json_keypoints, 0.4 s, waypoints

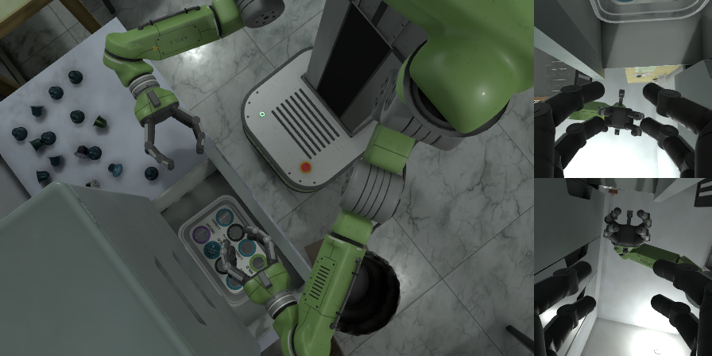R 422 -31 248, 14 99 -1, -97 13 -18, 54, tips 18 -35 146, 18 35 147, -18 35 146, -18 -35 146. L 447 183 205, -5 -89 -45, 99 -9 6, 33, tips 18 25 147, 18 -24 147, -18 -25 147, -18 25 147. Base. Camera 371 178 1230, -5 -6 -100, -78 63 0
{"right": {"points": [405.6, -150.0, 248.8, 458.1, -36.1, 254.3, 386.2, -26.3, 241.0], "thumb": [18.4, -35.0, 146.5], "index": [18.4, 34.7, 146.9], "middle": [-18.4, 34.6, 146.4], "ring": [-18.4, -34.8, 146.5]}, "left": {"points": [452.8, 290.2, 259.1, 473.0, 181.1, 206.3, 420.2, 185.8, 202.9], "thumb": [18.2, 24.8, 146.8], "index": [18.4, -24.3, 146.6], "middle": [-18.4, -25.1, 146.9], "ring": [-18.4, 24.9, 146.9]}, "base": [0.0, 0.0, 0.000]}

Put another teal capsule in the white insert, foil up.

{"right": {"points": [405.5, -150.0, 248.9, 457.8, -36.1, 254.3, 386.2, -26.3, 241.1], "thumb": [18.4, -35.2, 146.5], "index": [18.4, 35.0, 147.0], "middle": [-18.4, 34.4, 146.4], "ring": [-18.4, -35.1, 146.5]}, "left": {"points": [458.3, 373.0, 283.7, 484.1, 299.6, 188.7, 432.1, 301.2, 187.6], "thumb": [18.2, 23.8, 146.8], "middle": [-18.4, -24.1, 146.9], "ring": [-18.4, 24.7, 146.9]}, "base": [-0.1, -0.1, 0.000]}
